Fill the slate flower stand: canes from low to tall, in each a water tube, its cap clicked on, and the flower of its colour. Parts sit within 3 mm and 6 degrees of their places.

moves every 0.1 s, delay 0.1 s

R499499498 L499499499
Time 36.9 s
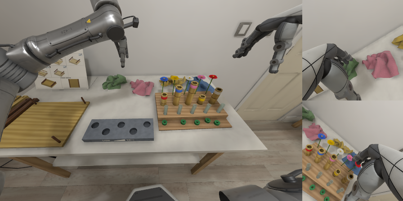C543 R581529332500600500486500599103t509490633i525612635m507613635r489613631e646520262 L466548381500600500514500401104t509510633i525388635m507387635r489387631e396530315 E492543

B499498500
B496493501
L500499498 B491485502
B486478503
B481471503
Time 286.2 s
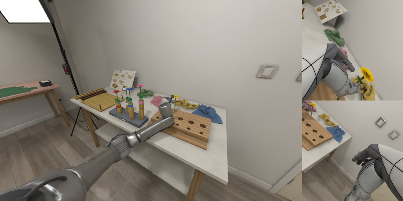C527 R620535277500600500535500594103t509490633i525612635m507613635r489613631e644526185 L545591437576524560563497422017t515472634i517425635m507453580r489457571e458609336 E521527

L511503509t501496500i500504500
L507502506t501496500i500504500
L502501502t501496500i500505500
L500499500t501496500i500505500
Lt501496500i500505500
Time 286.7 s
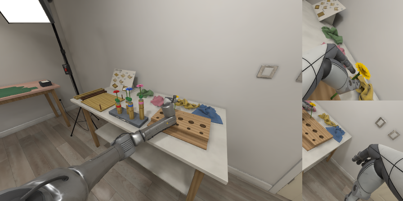C527 R620535277500600500535500594103t509490633i525612635m507613635r489613631e644526185 L549593441576523560563497422007t516465634i517431636m507453580r489457571e464606336 E521527

Lt500496500i500505500
Lt500496500i500505500
Lt501496500i501505500
Lt501496500i501505500
Lt500498500
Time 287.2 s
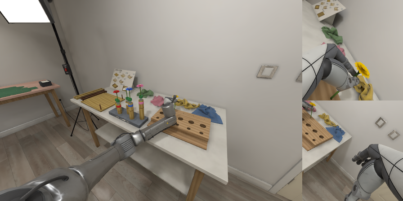C527 R620535277500600500535500594103t509490633i525612635m507613635r489613631e644526185 L549593441576523561563497422000t517459634i517439636m507453580r489457571e464606336 E521527

Lt500497499i500505498m500500499
Lt501494497i501507497m500500497r500500497
Lt501493497m500500496
Lt501492498i501507498r500500497
Lt501492498m500500497r500500497
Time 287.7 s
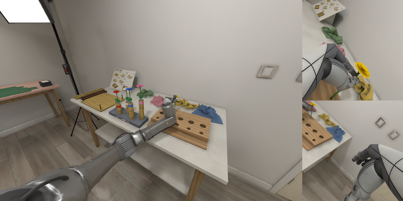C527 R620535277500600500535500594103t509490633i525612635m507613635r489613631e644526185 L550593441576523561563497422000t517458634i518441635m507453577r489457568e464606336 E521527

Lt501493498m500500497r500500497
Lm500500497r500500497
Lm500500497r500499498
hold
Lm500499498r500499499
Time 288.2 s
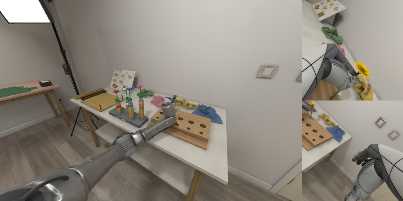C527 R620535277500600500535500594103t509490633i525612635m507613635r489613631e644526185 L549593441576523561563497422000t517458634i517441636m507453572r489456564e464606336 E521527

L499499498
L499498497r500499499
L499495496
L499489498e499494504
L498478499e499489507
L497465499e500485509
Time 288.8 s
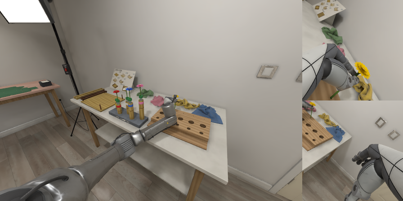C527 R620535277500600500535500594103t509490633i525612635m507613635r489613631e644526185 L550591440576523561563497422000t517458634i517441636m507452571r489455563e464606336 E521527

L491456498e496482511
L483450497e490481512
L474450497500501500500e483482512
L466452498e478483511
L460456499e473484510
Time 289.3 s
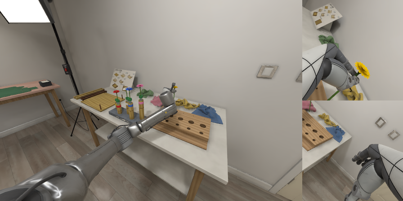C527 R620535277500600500535500594103t509490633i525612635m507613635r489613631e644526185 L544569439576523560562497422000t517458634i517441636m507452571r489455563e459597342 E521527

L457459500e472484509
L455463500e469485507
L453465501501500500500e467486505
L451468502e466487503
L449470502e465486502
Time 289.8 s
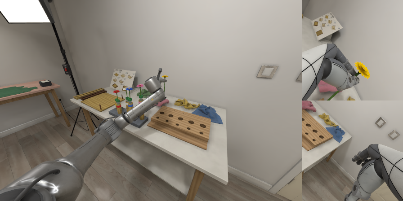C527 R620535277500600500535500594103t509490633i525612635m507613635r489613631e644526185 L522549439577523560562498422000t517458634i517441636m507452571r489455563e443590346 E521527

L448472503500501500500e465486500
L447474503e465486498
L446476504e464486496
L445479504e464486495
L445481505e465487493
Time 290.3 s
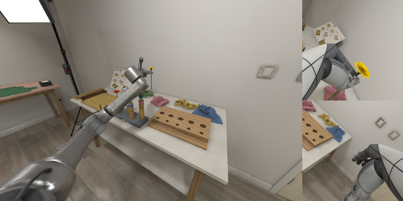C527 R620535277500600500535500594103t509490633i525612635m507613635r489613631e644526185 L493534441577523559561498421000t517458634i517441636m507452571r489455563e420581345 E521527

L444482505e466488491
L443485505e467487490
L443488506501500501500
L443491506
L442495506500500500500
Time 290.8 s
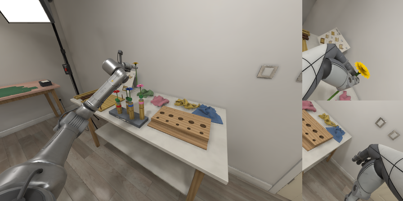C527 R621535277500600500535500594103t509490633i525612635m507613635r489613631e644526185 L467527444577523559561499421000t517458634i517441636m507452571r489455563e406576340 E521527

L442499507e471491485
L443504507
L445511507501500500500
L448519507
L454529507500500500500
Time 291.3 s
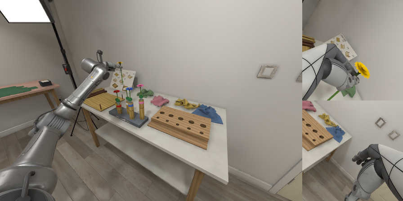C527 R621535277500600500535500594103t509490633i525612635m507613635r489613631e644526185 L438528448578523559561499420000t517458634i517441636m507452571r489455563e391573332 E521527

L464539505
L476546504e491520486
L489548502e495523488
L497541500e500522492
L501529499
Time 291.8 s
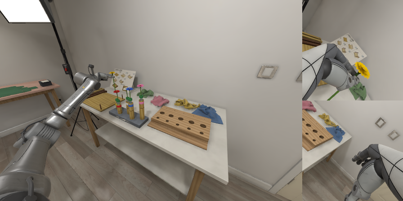C527 R621535277500600500535500594103t509490633i525612635m507613635r489613631e644526185 L421549451578523559560499420000t517458634i517441636m507452571r489455563e384581324 E521527

L501514498
L501505498
hold
L500499499
hold
L499501499
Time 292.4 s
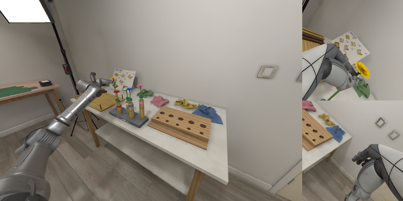C527 R621535277500600500535500594103t509490633i525612635m507613635r489613631e644526185 L422558451578523559561499420000t517458634i517441636m507452571r489455563e385586322 E521527

L499505500501500500500
L498510501
L498514501501500499500
L499514500
L500513499
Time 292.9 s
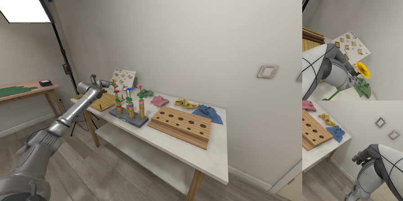C527 R621535277500600500535500594103t509490633i525612635m507613635r489613631e644526185 L421562452578522559561500420000t517458634i517441636m507452571r489455563e385588322 E521527

L501515498501500500500
L501520498
L501526499
L501528499
L501529499
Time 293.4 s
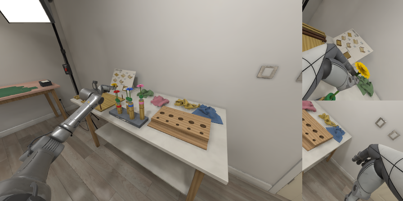C527 R621535277500600500535500594103t509490633i525612635m507613635r489613631e644526185 L421572452578521559560500420000t517458634i517441636m507452571r489455563e387595320 E521527

L500527499
L500522498
L501515498
L501508499
hold
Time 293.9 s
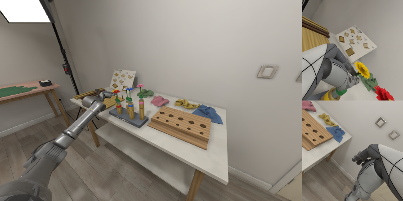C527 R621535277500600500535500594103t509490633i525612635m507613635r489613631e644526185 L422585452578521559560500420000t517458634i517441636m507452571r489455563e389602317 E521527

hold
hold
L499499498t500497499i500504499
Lt500499500i500501500
Lt500501500i500499500
hold
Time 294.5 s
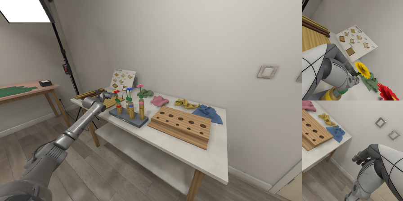C527 R621535277500600500535500594103t509490633i525612635m507613635r489613631e644526185 L421586452578521559560500420000t517459634i517440636m507452571r489455563e389602317 E521527

Lt500501500i500499500
Lt500501500i500499500
L499499499t499505500i499494500m500500501
Lt499507500i499493500m500501503r500501504
Lt499505500m500502504r500501506
Li500497500m500501504r500501506
Li500500499m500501504r500501504
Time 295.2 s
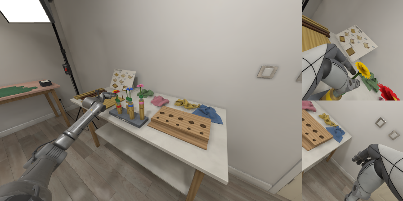C527 R621535277500600500535500594103t509490633i525612635m507613635r489613631e644526185 L421586452578521559560500420007t516466634i517433636m507453574r489456567e389602317 E521527

L496499496t500503500i500497500m500500502
L490498491t499506500i499493500m500500502
L480498483t499508500i500491500m500499502r500500501
L471496477i500494500e471489478
L465492472i500497500m499500502e465483473
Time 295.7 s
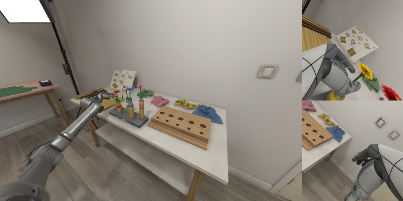C527 R621535277500600500535500594103t509490633i525612635m507613635r489613631e644526185 L415586447578521559561500421017t515473634i517425635m507453579r489457571e381600311 E521527

L462487471e465478471
L464485472e468476472
L469484476e473476475
L478488482e481481483
L486492489e489487490
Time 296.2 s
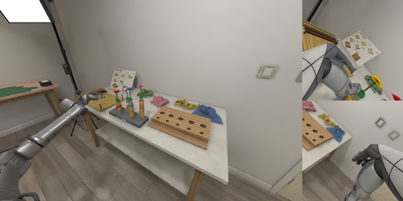C527 R621535277500600500535500594103t509490633i525612635m507613635r489613631e644526185 L399580435578521559561500421020t514474634i517424636m506453581r489457571e368592299 E521527

L494497494
hold
hold
hold
L500498499
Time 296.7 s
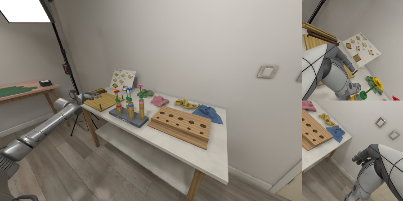C527 R621535278500600500535500594103t509490633i525612635m507613635r489613631e644526185 L395578432578521559560500420020t514474634i517424636m506453581r489457571e365589296 E521527

hold
L501498499
hold
hold
L500498498
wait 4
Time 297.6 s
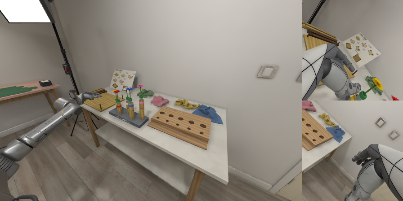C527 R621535278500600500535500594103t509490633i525612635m507613635r489613631e644526185 L396578432578521559560500420020t514474634i517424636m506453581r489457571e365588296 E521527

hold
hold
hold
hold
hold
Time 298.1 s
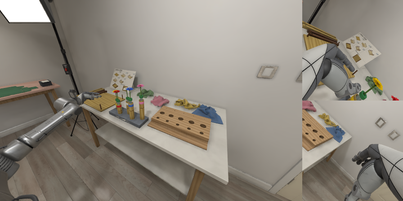C527 R621535278500600500535500594103t509490633i525612635m507613635r489613631e644526185 L396578432578521559560500420020t514474634i517424636m506453581r489457571e365588296 E521527

done
